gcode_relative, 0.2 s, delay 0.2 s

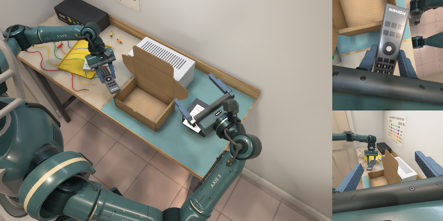R 471 -308 415, 27 96 -7, 93 -24 27, 110. L 455 131 117, -13 -37 -92, -95 30 1, 43. Base. Camera 95 -535 1002, 39 35 -85, 68 -74 1

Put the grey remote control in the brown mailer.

T2 G91 G1 X7.1 Y-45.4 Z-1.2 A1.8 B-0.6 C7.1 S38.6
